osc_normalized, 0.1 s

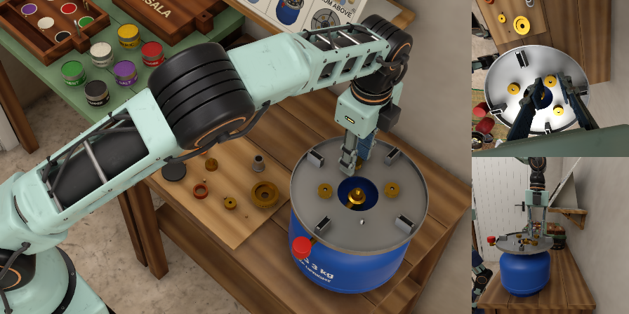R 593 -162 243, 0 0 -100, 100 7 0, 34. Camera -5 -518 1214, 38 43 -82, 73 -68 -2

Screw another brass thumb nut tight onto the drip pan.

[0.000, 0.000, 0.000, -0.002, -0.002, 0.356, 0.51]
